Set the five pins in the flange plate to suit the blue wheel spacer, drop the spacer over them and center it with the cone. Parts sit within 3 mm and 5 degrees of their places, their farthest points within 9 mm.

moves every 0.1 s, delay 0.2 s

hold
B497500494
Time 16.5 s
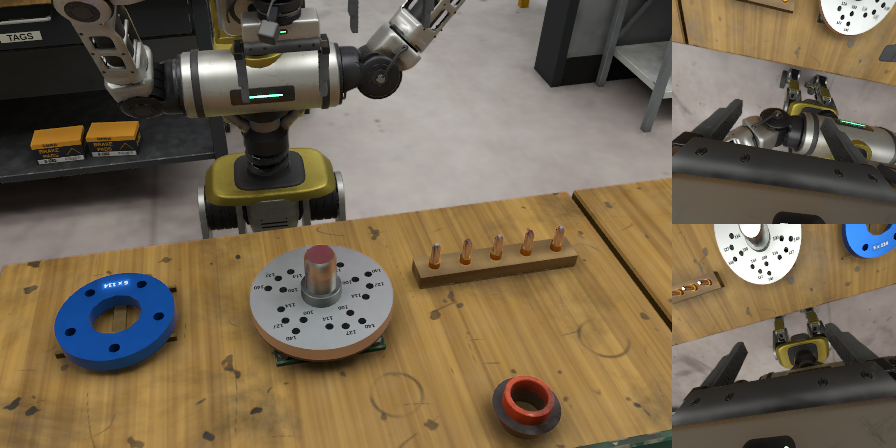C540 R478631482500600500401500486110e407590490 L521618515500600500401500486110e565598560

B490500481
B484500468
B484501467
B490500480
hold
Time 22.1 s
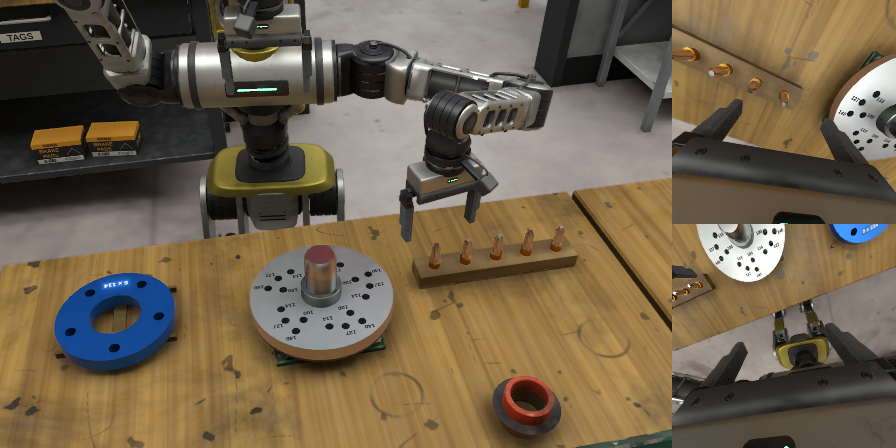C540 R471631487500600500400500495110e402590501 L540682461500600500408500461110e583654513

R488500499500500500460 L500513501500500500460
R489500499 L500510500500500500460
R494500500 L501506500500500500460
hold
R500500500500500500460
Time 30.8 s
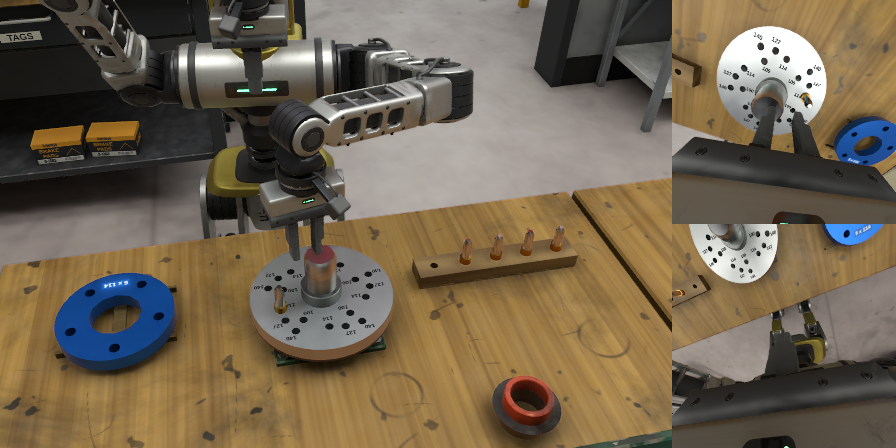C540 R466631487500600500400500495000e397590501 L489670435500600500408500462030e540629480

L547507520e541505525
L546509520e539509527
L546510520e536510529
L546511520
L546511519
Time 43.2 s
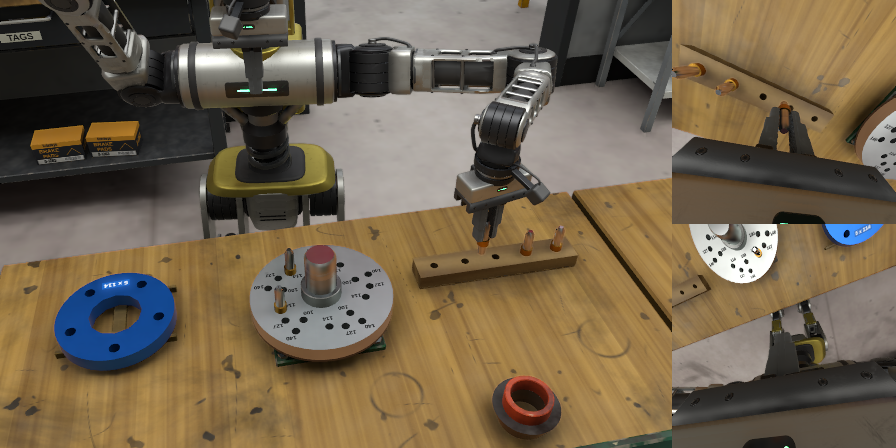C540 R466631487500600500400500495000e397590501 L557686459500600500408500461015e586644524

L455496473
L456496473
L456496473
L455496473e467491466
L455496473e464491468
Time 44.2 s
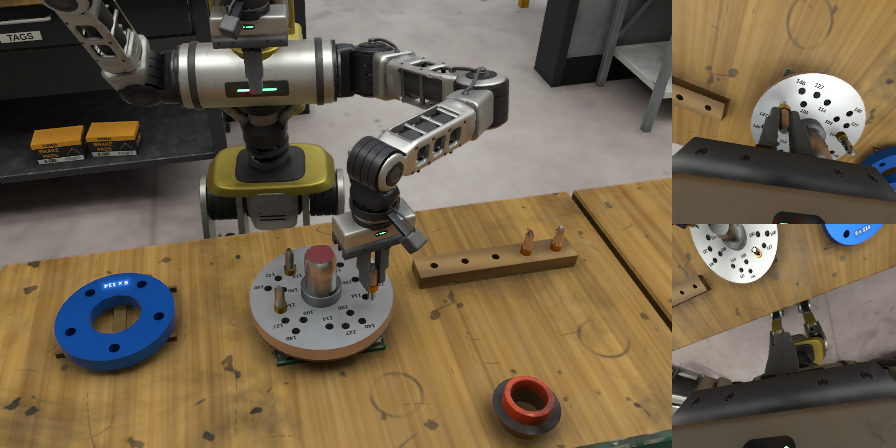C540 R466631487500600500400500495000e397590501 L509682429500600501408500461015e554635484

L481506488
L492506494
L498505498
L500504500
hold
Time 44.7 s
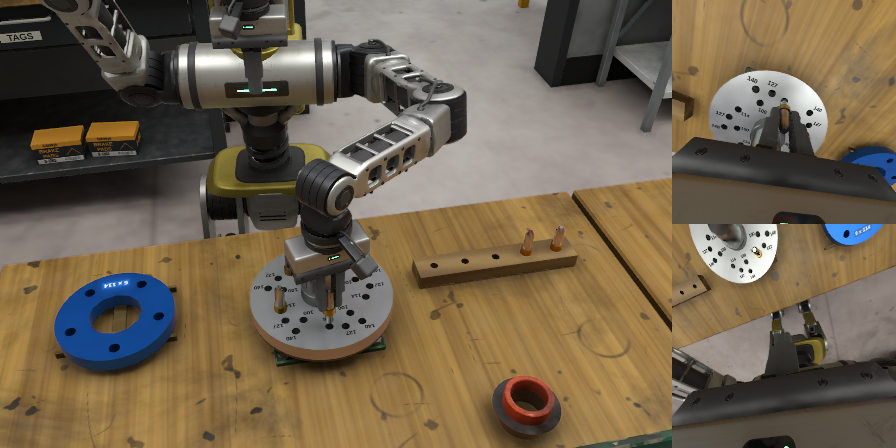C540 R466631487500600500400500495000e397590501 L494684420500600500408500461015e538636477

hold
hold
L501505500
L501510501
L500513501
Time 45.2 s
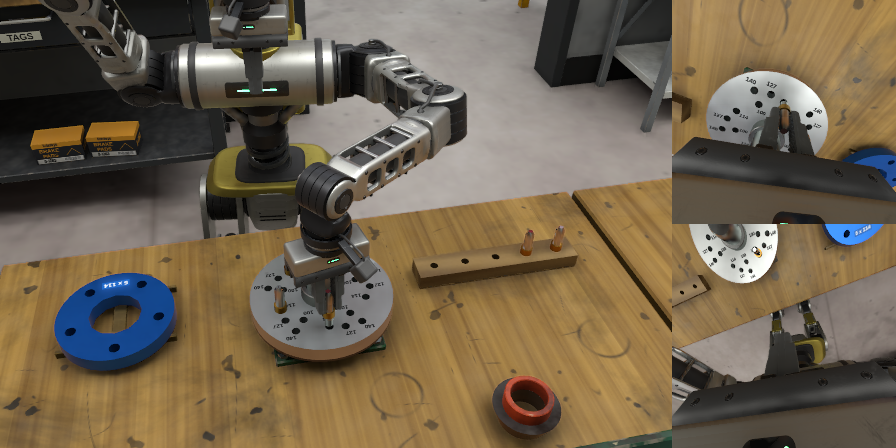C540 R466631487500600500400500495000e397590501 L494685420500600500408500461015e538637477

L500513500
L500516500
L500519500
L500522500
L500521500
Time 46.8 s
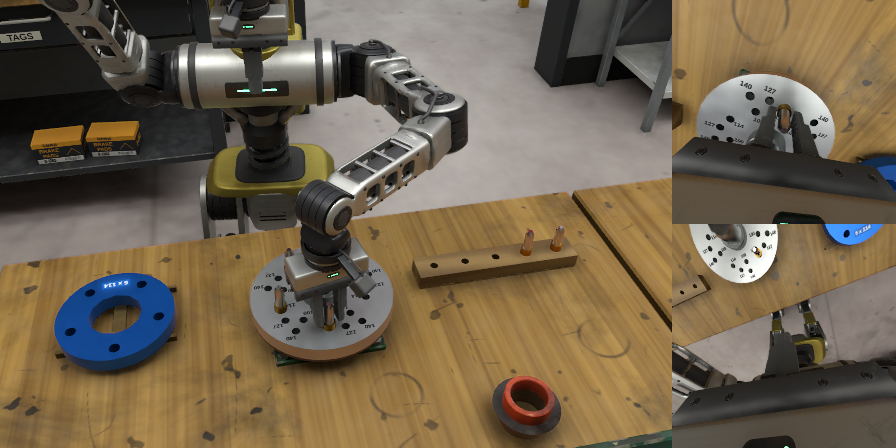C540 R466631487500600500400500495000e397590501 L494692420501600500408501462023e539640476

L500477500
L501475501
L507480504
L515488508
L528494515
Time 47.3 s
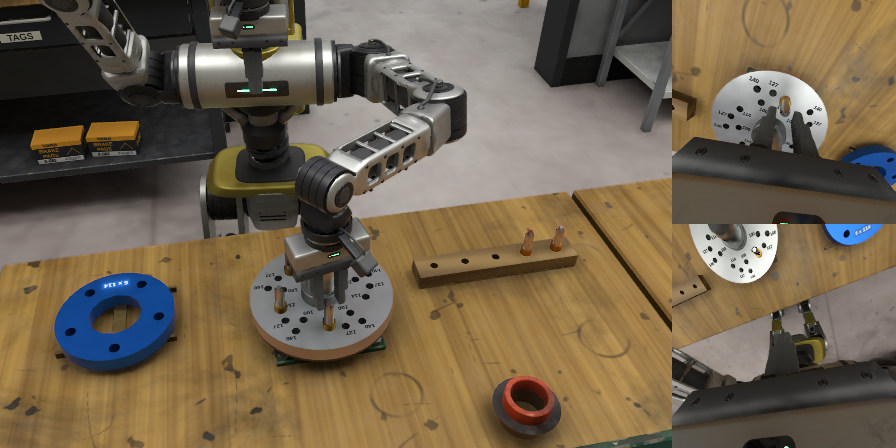C540 R466631487500600500400500495000e397590501 L495681420501600500408501462023e538636477

L538498521500500500507
L544499524
L545500524e542500527
L545501524e539501529
L545502525e536504530
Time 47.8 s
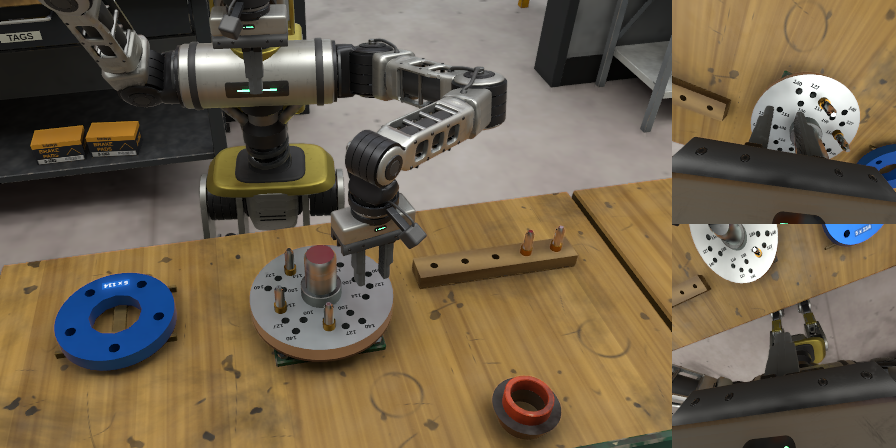C540 R466631487500600500400500495000e397590501 L513679430501600499408500462030e555635485

L545502525
L545502524
L545503524
L545503525
L545503525
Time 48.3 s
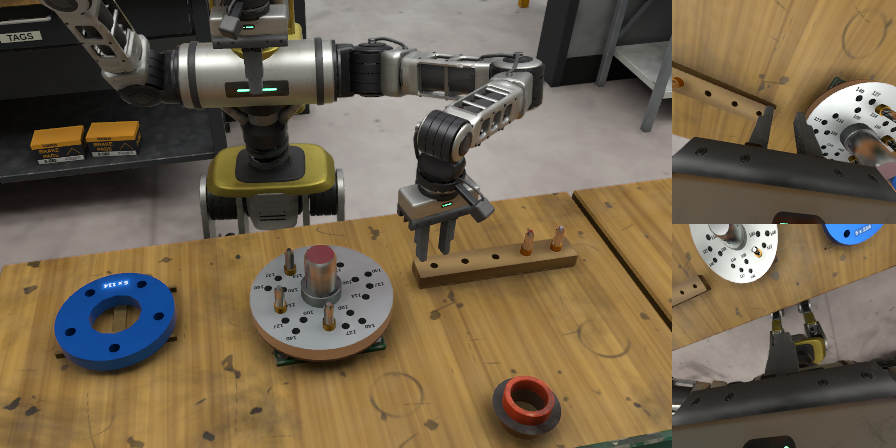C540 R466631487500600500400500495000e397590501 L538680444501600500408500462030e574638502

L545503524
L545504524
L545505524
L545506524
L543507523
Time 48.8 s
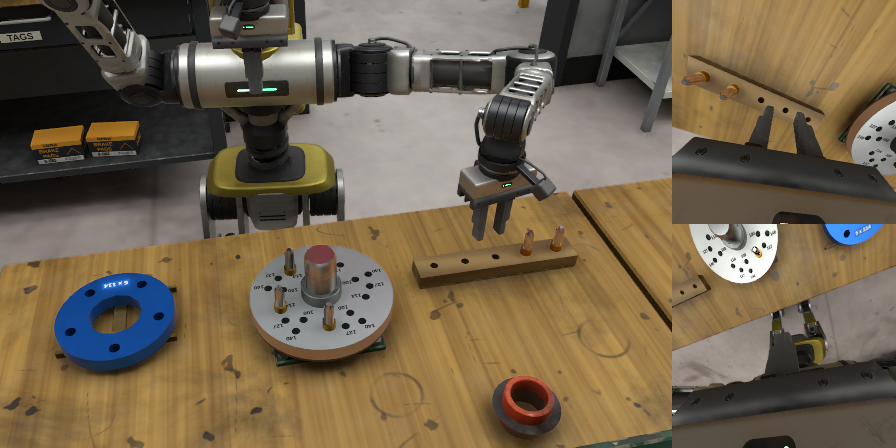C540 R466631487500600500400500495000e397590501 L563682458500600500408500462030e586644522

L536508520
L526509515
L515509508
L505508502
L500505500
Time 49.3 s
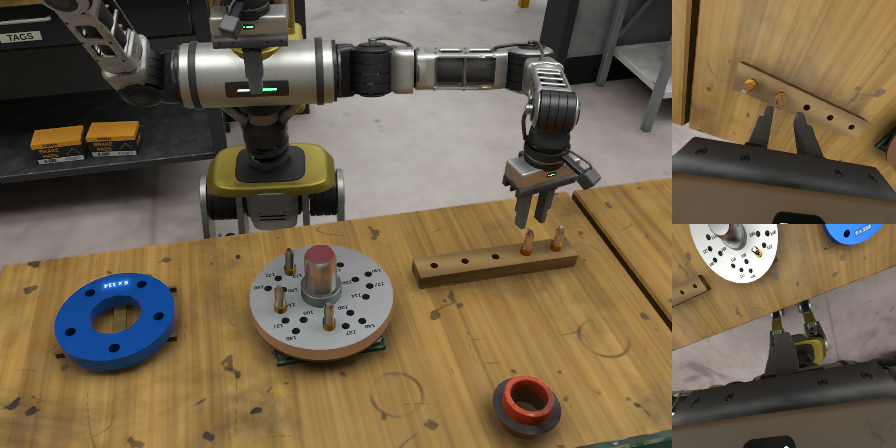C540 R466631487500600500400500495000e397590501 L581686469500600500408500462030e590649538

hold
hold
hold
L500507499
L500515499
L501521500
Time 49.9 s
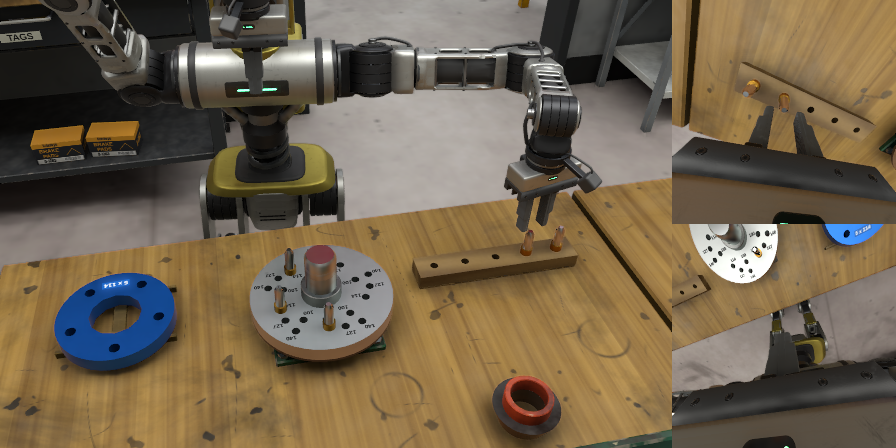C540 R466631487500600500400500495000e397590501 L582688469501600500408501462030e590650539

L501522500
L500519500
L500513500
L500506500
L500502500
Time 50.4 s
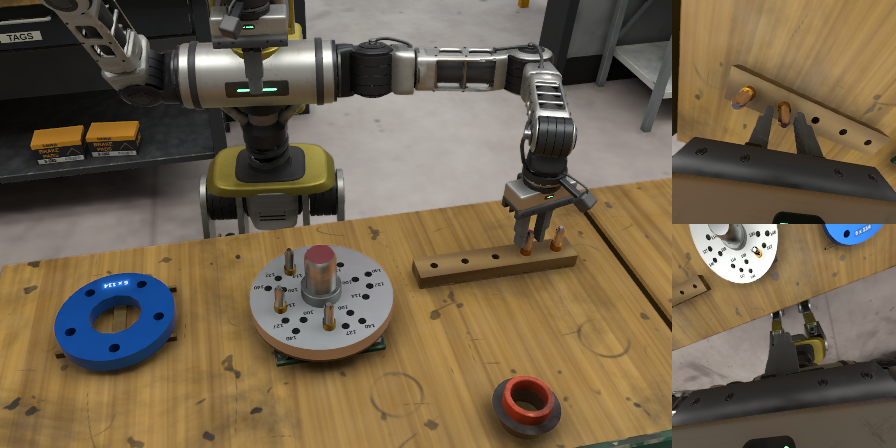C540 R466631487500600500400500495000e397590501 L582698469501600500408501462030e590651540

hold
L500500500500500500471
hold
hold
hold
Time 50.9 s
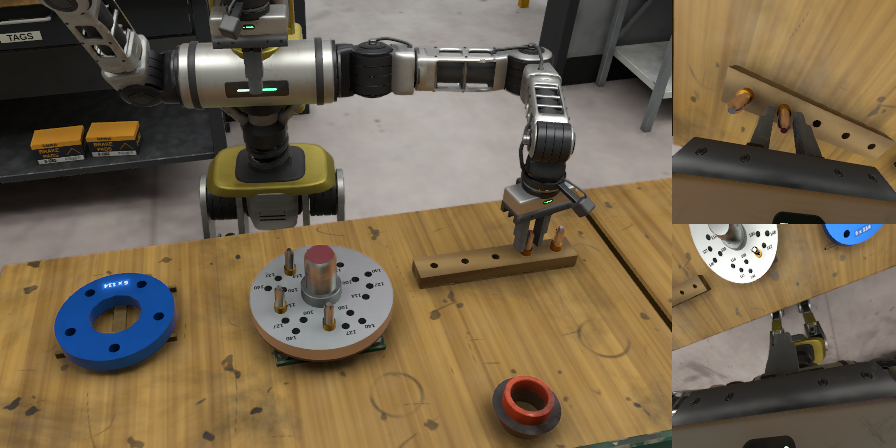C540 R466631487500600500400500495000e397590501 L582700469501600500408501462015e590651540

L500499500
L500492500
L500483500
L500478500
L498476499
L489481498
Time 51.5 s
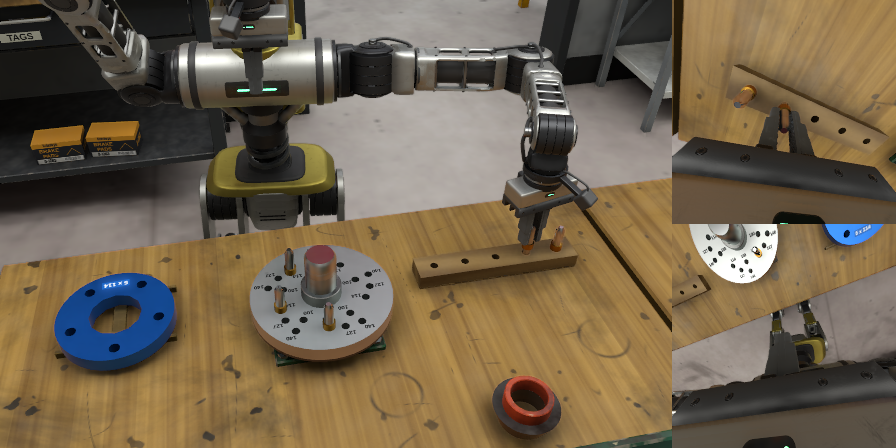C540 R466631487500600500400500495000e397590501 L582695469501600500408501462015e590651540

L477487496
L464489494e497492486
L455491493e496489482
L451493492
L450494492
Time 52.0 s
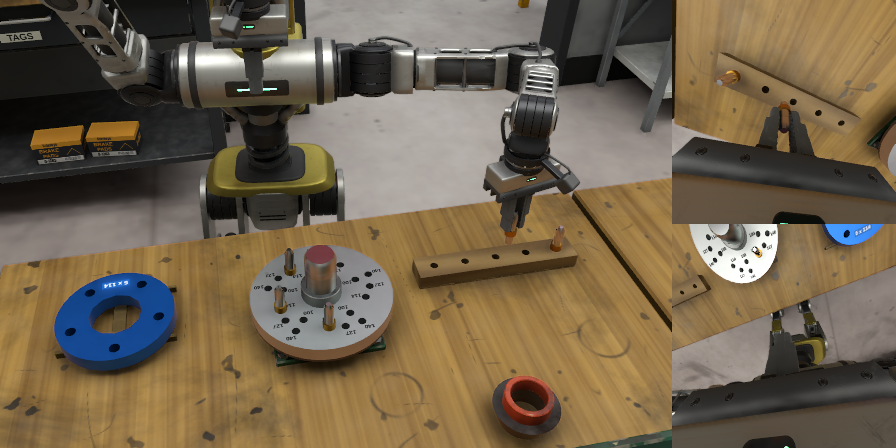C540 R466631487500600500400500495000e397590501 L570686467501600500408501462015e589648535

L449495491
L449495491
L449495492500500501500
L450496492e483487468
L450497492e480487467
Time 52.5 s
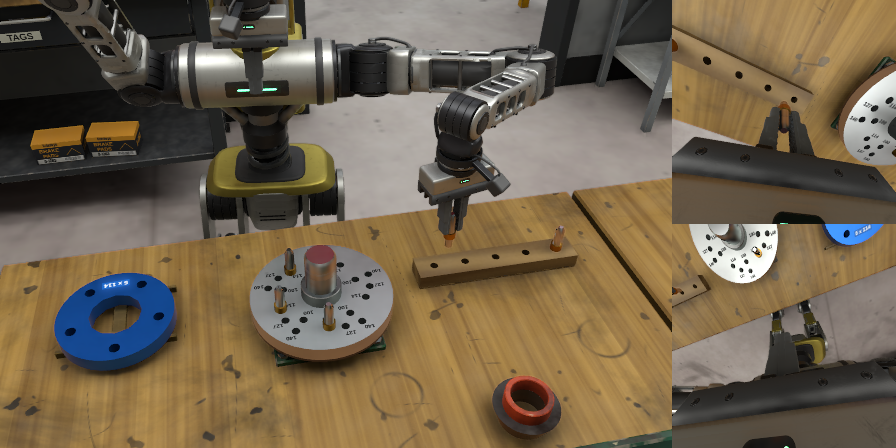C540 R466631487500600500400500495000e397590501 L543683462501600500408501462015e585643520

L450497491e477487467
L450498491
L450498491
L453500492
L459502493
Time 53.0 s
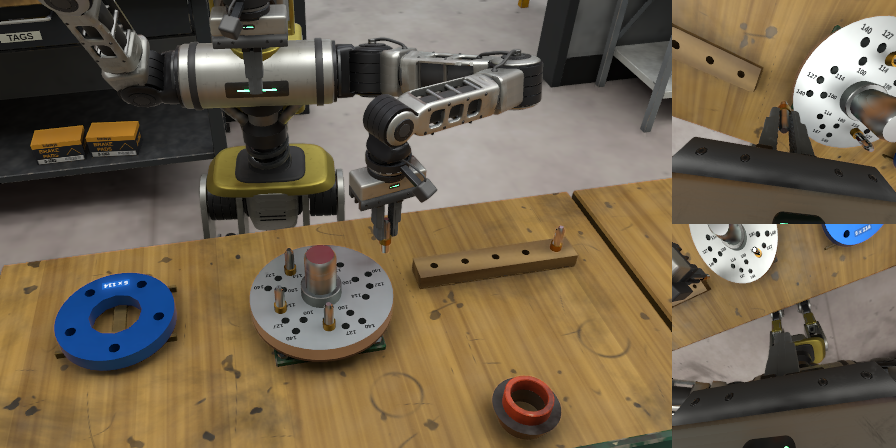C540 R466631487500600500400500495000e397590501 L515682457501600500408501462015e573636502

L472505496
L485506498
L495506499
L500505499
hold
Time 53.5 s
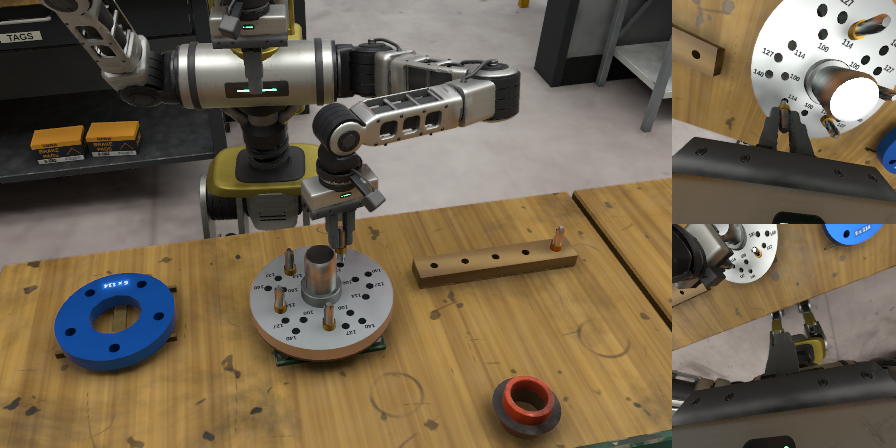C540 R466631487500600500400500495000e397590501 L499684454500600500408500462015e561635490

hold
hold
L500505500
L500511500
L500513500e501502500
L501513500
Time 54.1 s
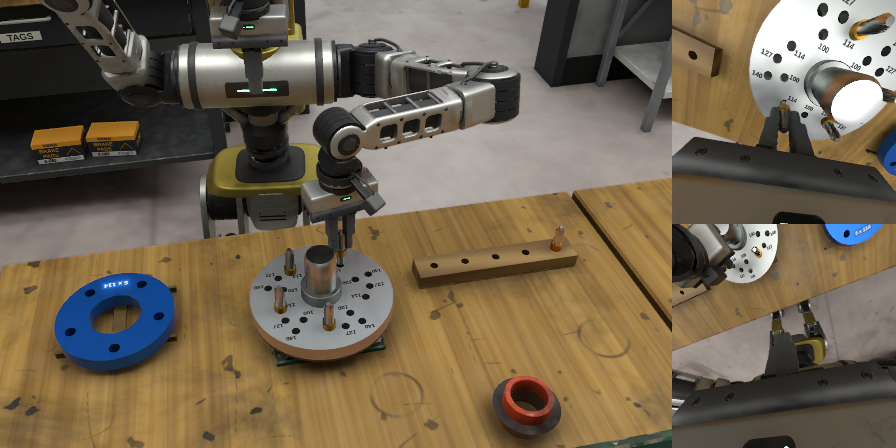C540 R466631487500600500400500495000e397590501 L499686454500600500408500462015e561636490

L501517500
L501520500
L501522500
L501522500
L501518500
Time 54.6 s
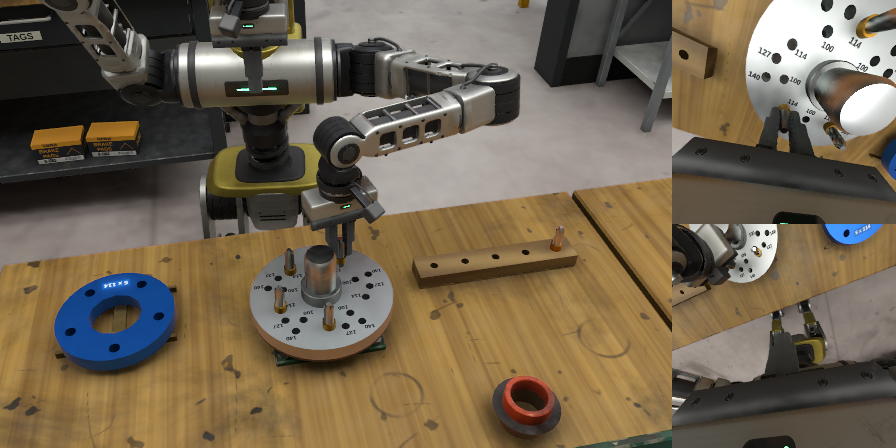C540 R466631487500600500400500495000e397590501 L499690454500600499408500462015e562637490

hold
hold
L501508500
L501501500502500500510
L501500500501500500508
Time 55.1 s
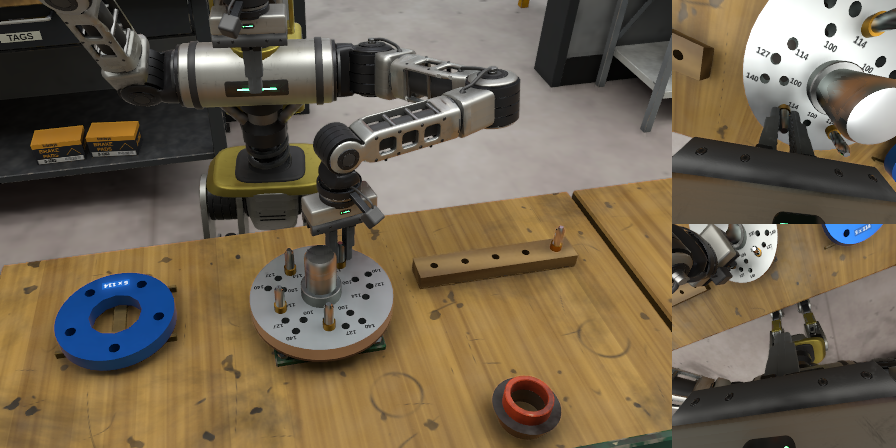C540 R466631487500600500400500495000e397590501 L499692454500600499408500462015e562638489

L500497500
L500489500
L500481500
L500475500
L503472501
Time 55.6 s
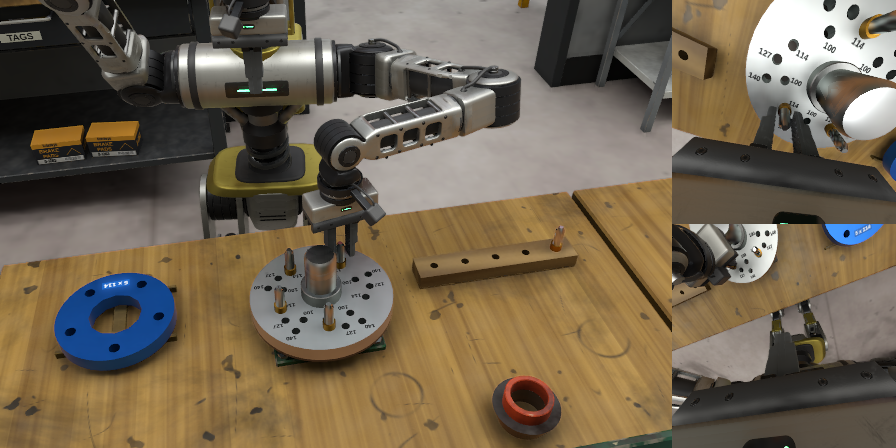C540 R466631487500600500400500495000e397590501 L499689454500600500408500462023e562637490

L516476503
L531484505
L543492507e527501526
L550497508501500500507e530505531
L553500509e530509534
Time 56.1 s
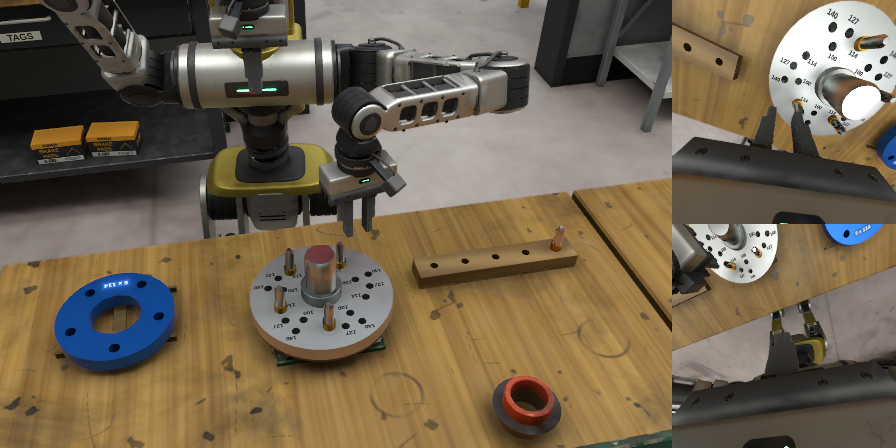C540 R466631487500600500400500495000e397590501 L508677455500600500408500462023e566633494

L553501509
L553502509
L553504510500500499500
L553505509
L553505509
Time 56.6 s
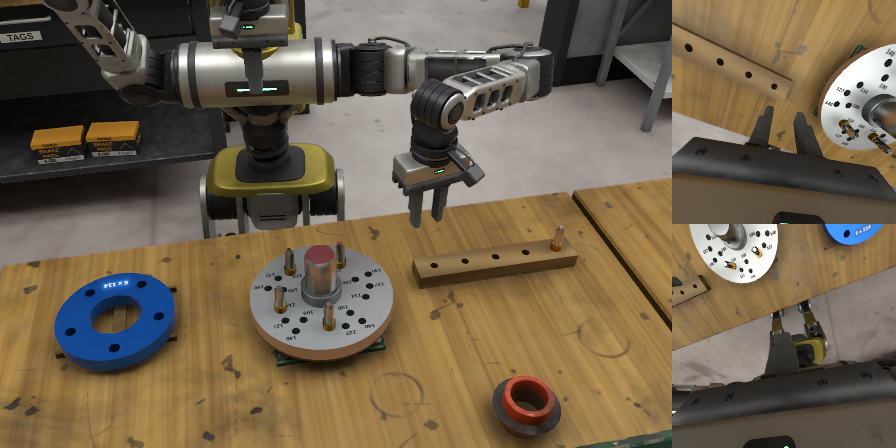C540 R466631487500600500400500495000e397590501 L537678461500600500408500462030e581638513

L553505509
L553505509
L553506509
L553506509
L552507508
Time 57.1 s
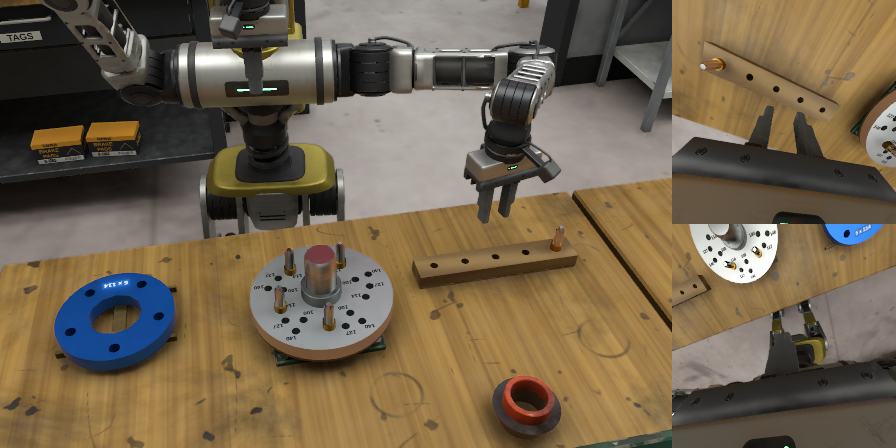C540 R466631487500600500400500495000e397590501 L567680466500600500408500462030e588646530

L551508508
L543510507
L533511506
L519510503
L507509501
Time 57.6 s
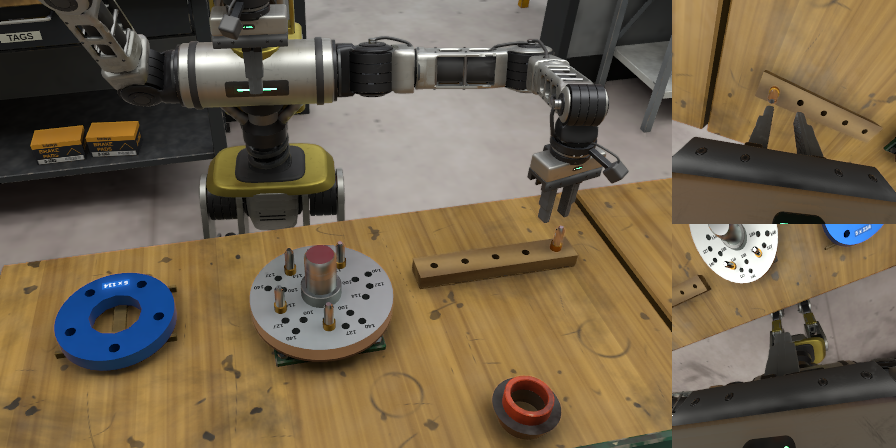C540 R466631487500600500400500495000e397590501 L593685471500600500408500462030e590650540

hold
L499502500
hold
hold
L500507500
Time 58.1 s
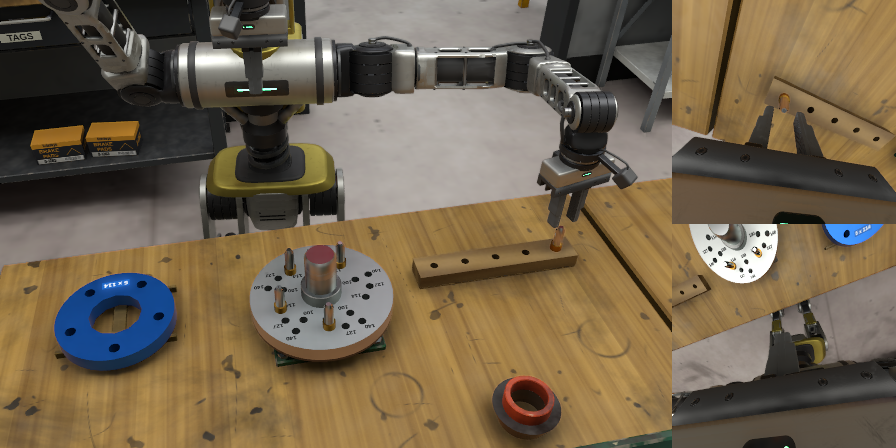C540 R466631487500600500400500495000e397590501 L596688472501600500408501462030e590650541

L500514499
L501520499
L501523499
L500519500
L499513500
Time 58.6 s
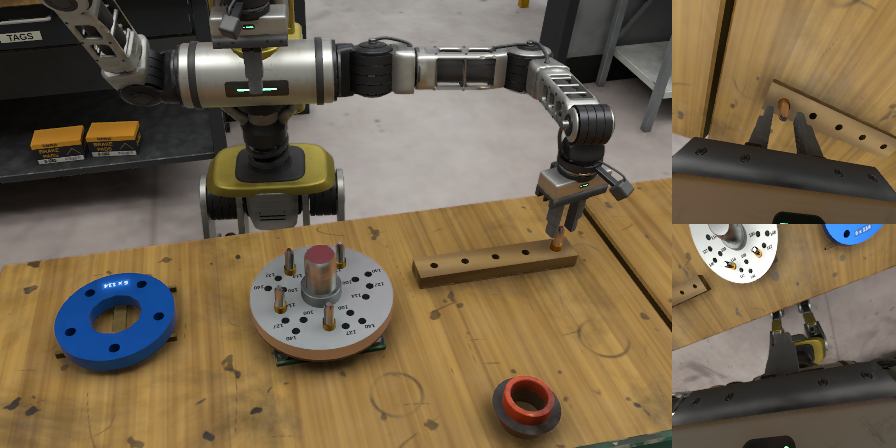C540 R466631487500600500400500495000e397590501 L596695471501600501408501462030e590651542

hold
L500502500
hold
L500500500500500500470
L500500500
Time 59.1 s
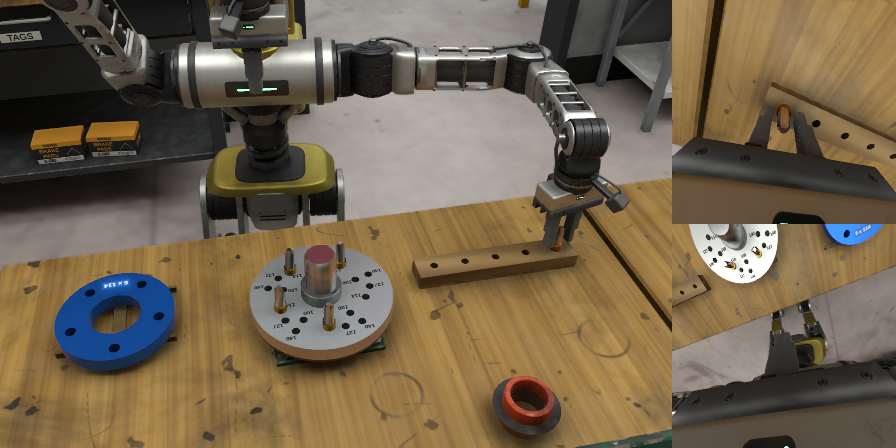C540 R466631487500600500400500495000e397590501 L596700471501600500408501462030e590652543

hold
hold
L500495500
L500486500
L499474499
L498462499
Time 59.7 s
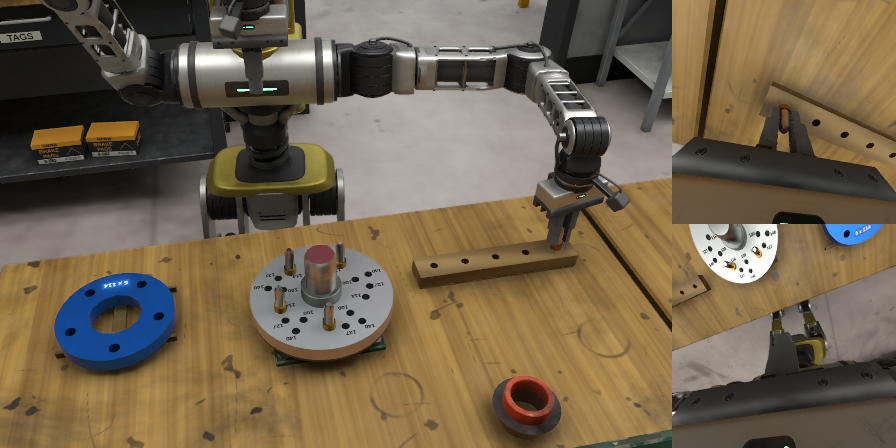C540 R466631487500600500400500495000e397590501 L596698471501600500408501462015e590652543

L490459496
L476464490
L463474485e496488480
L455484482e495486478
L451491480
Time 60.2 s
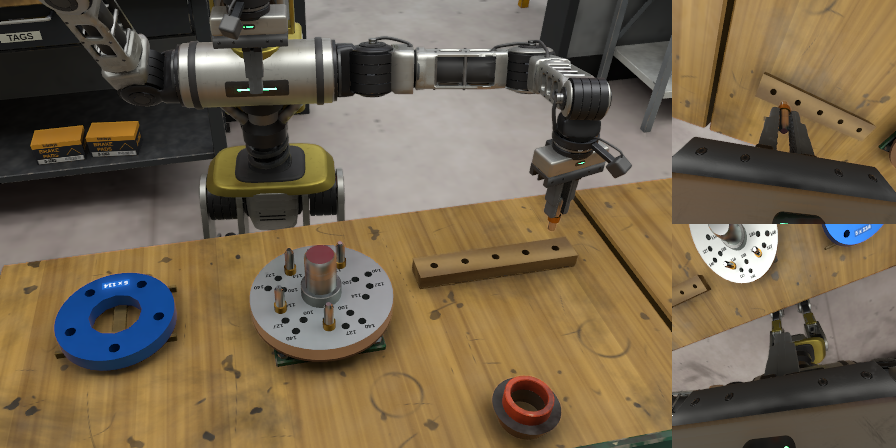C540 R466631487500600500400500495000e397590501 L589679468501600500408501462015e590649537

L449496480
L449499480
L449501480
L449502479
L450503479e483489468
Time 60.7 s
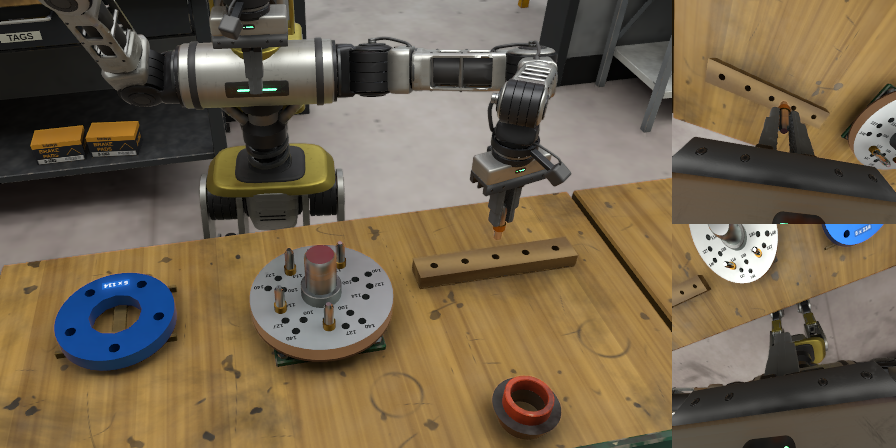C540 R466631487500600500400500495000e397590501 L562676457501600501408501462015e586643523

L450504480e481489469
L450504480e478491468
L450505480e475494467
L450506479e472495467
L451507480e470496469
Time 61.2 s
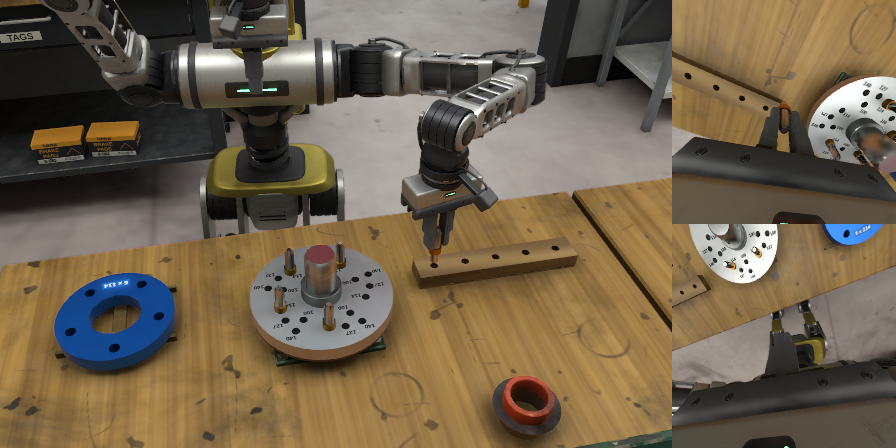C540 R466631487500600500400500495000e397590501 L534678445501600500408501462015e576637505

L454508482
L464509486
L477509491
L489508495
L497505498
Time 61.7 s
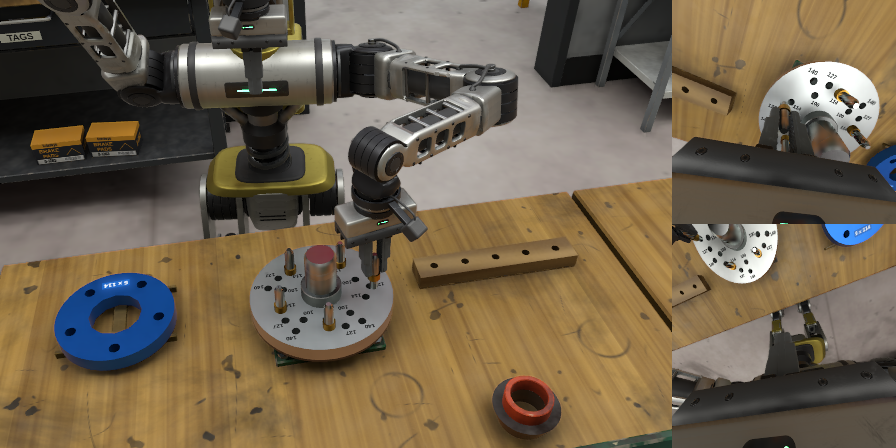C540 R466631487500600500400500495000e397590501 L511683436501600501408501462015e560636489

L500503500
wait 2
L500500500
hold
L500503500
L500508501
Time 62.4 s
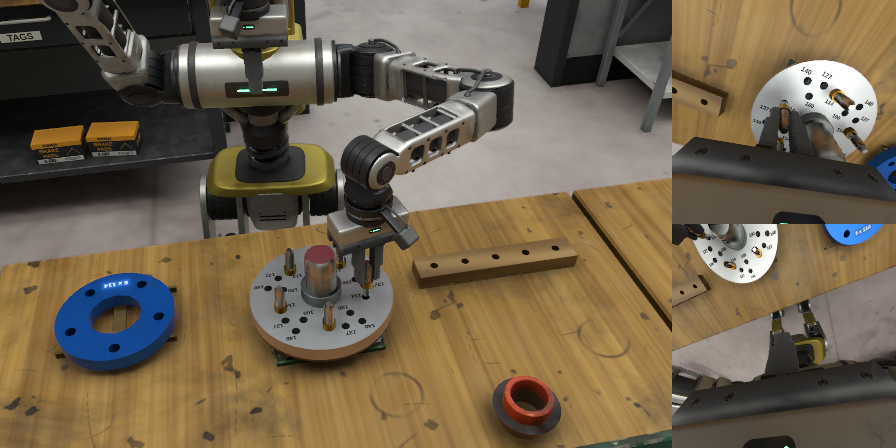C540 R466631487500600500400500495000e397590501 L509685435500600500408501462015e559637487

L500512501
L499512500
L500514500
L500518500
L501521500
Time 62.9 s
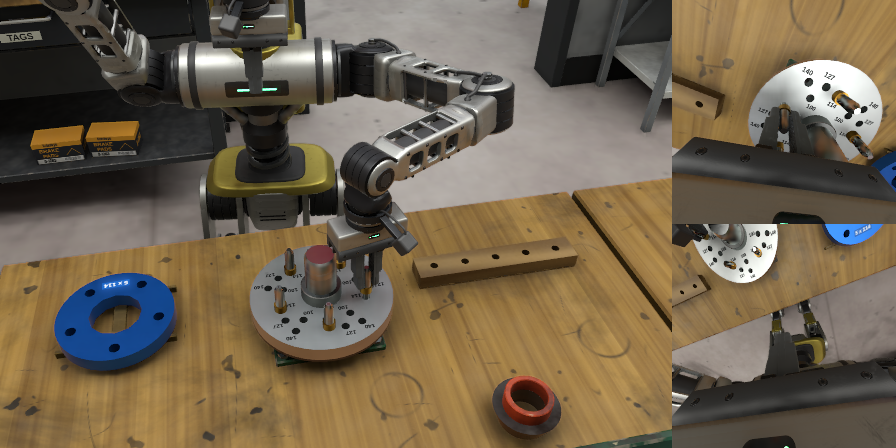C540 R466631487500600500400500495000e397590501 L509688435500600499408500462015e559638487

L501521500
L501518500
hold
hold
hold
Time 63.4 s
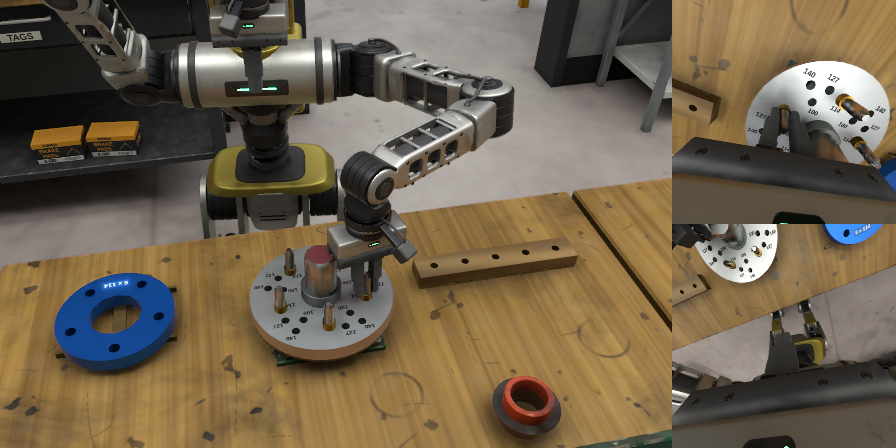C540 R466631487500600500400500495000e397590501 L509692435500600499408500462015e559640487

L501508500
L500501500501500500510
L500500501501500500508
hold
hold
R499501500 L500498500
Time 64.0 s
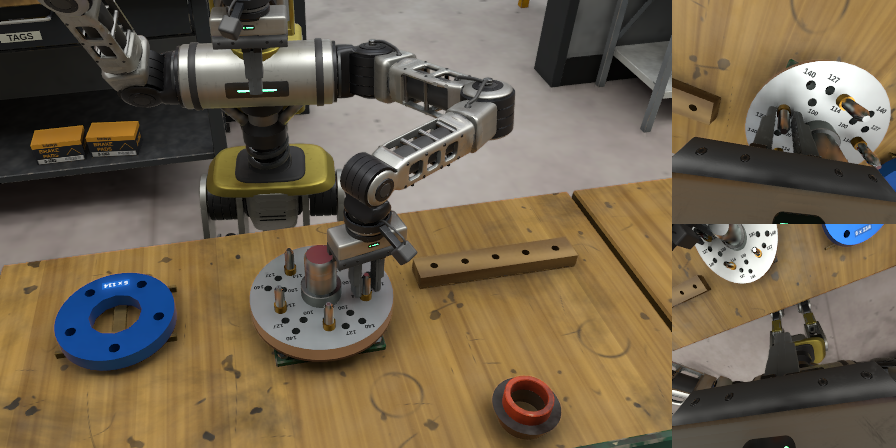C540 R466631487500600500400500495000e397590501 L509692435500600500408500462023e559641487

R493505496499501500500 L501492499
R485511492497502500500 L500483499
R475519487496503501500e476504501 L499471500
R466525482495504501500e469506502 L498461500499501500500
R461528480493505501500 L492459498497505500500
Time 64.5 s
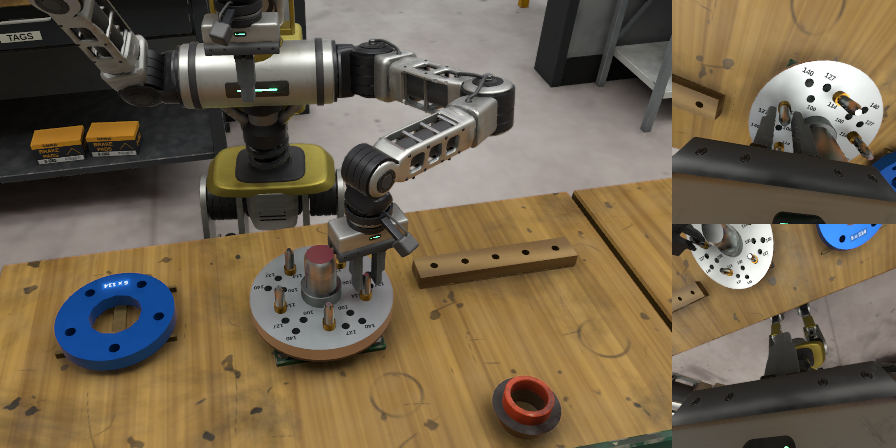C540 R462634484500600497400500497000e393591500 L509687435500600500408500462023e559639487

R459529479493505501500 L483464496494508499500
R459530479493505502500 L470477495492510499500e483484495
R459530479493505502500 L459491494492511500478
R459529479493505501500e468516507 L454502493492512500500
R459530479493506501500e469517508 L452509492491512500500
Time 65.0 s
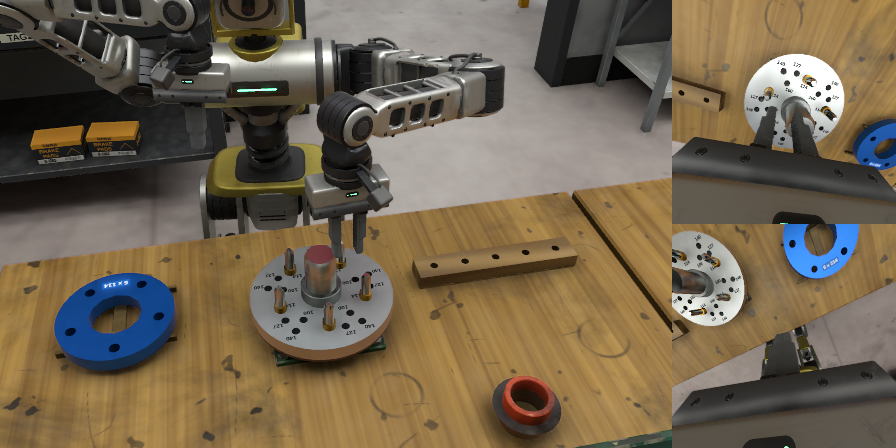C540 R440650473497599485400498506000e375597501 L499669433500600490404498474018e553630486

R460530479493505501500e471519507 L452514493491511500500
R460529479493505501500 L454518494491511500500
R459529479493505502500 L455519493491512500500
R459530479493505502500 L455520493492512500500
R460530479492505501500 L455520493492511501500
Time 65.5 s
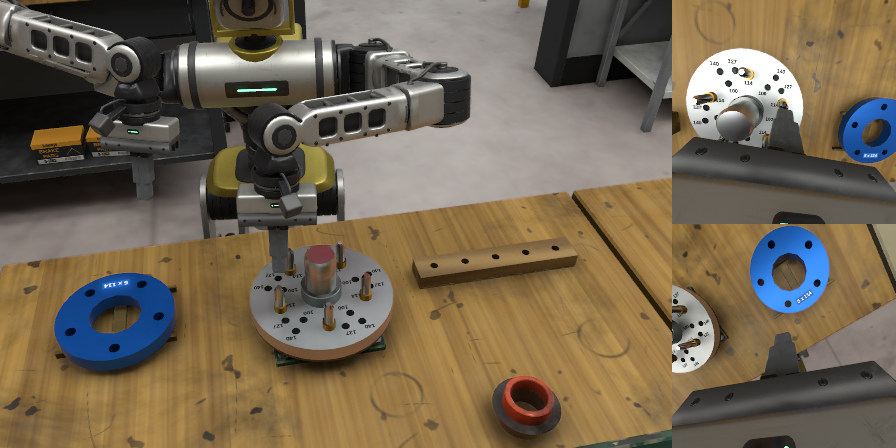C540 R418666461493596473401498516000e357607505 L474676429497597474400496496000e539630479

R460531480492506501500e474534508 L455521493491511501500
R460530480493506502500e476539507 L455521494491512500500
R460531480493505502500e478540509 L456521494491512500500
R461530480493505501500e481539512 L458521494491511500500
R464529481493505501500e485532513 L462521495492510500500
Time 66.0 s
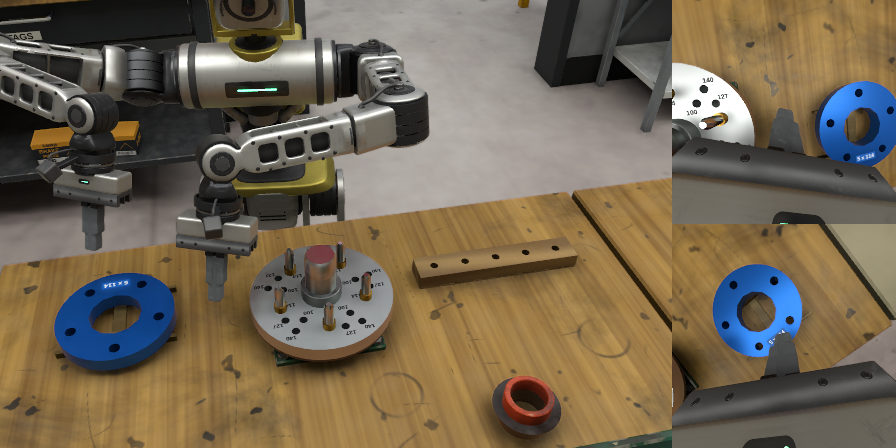C540 R396683449488591461404499526000e343625508 L449687425490592461402498519000e523635474

R472524485494504502500e490523510 L473518496494508500500
R481518491496502501500e494518507 L485514497496505501500
R491512496498501501500 L494510499
R498507498 L498506500
R501503499 L500503500
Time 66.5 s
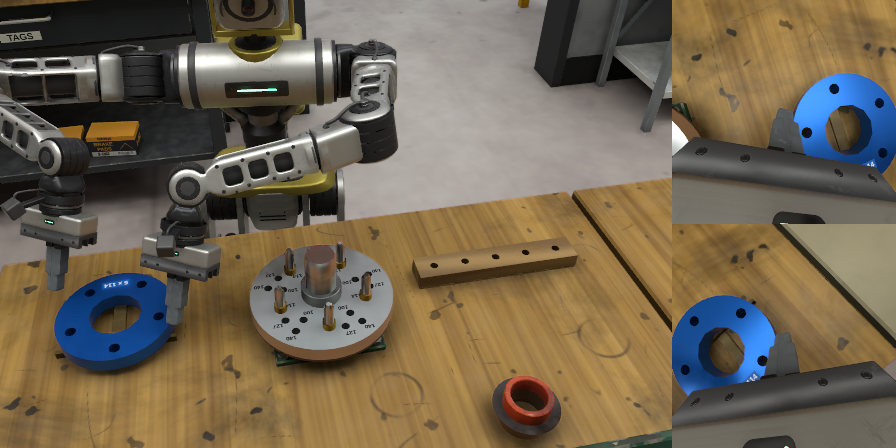C540 R381697441484587453406500533000e336641514 L434697423484587453406500533000e511641472

hold
hold
hold
R501506500 L499506500
R501513499 L498513500
R501517499 L498517500
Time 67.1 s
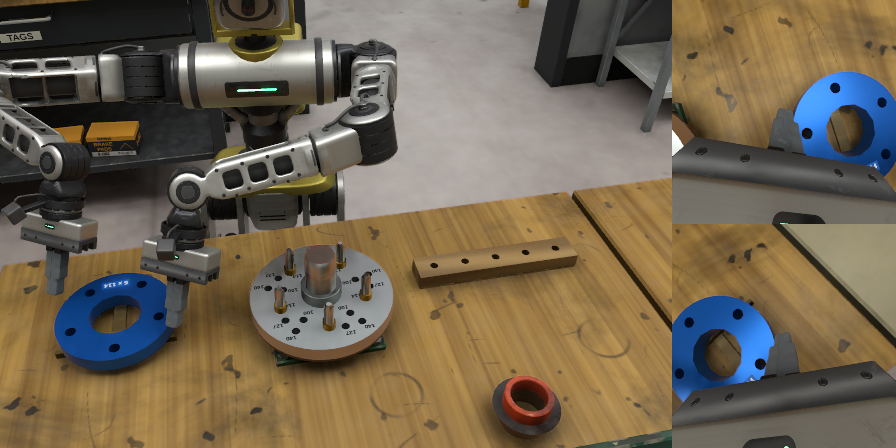C540 R381698441483587453406500533000e336642514 L434698423484587453406500533000e510642472

R502516499500500499500 L498516500
R506510498 L495511502500501500500
R509504497499499499500 L492505503501501501500
R509501496499499498500 L491501503501501502500
R511499496 L489499505
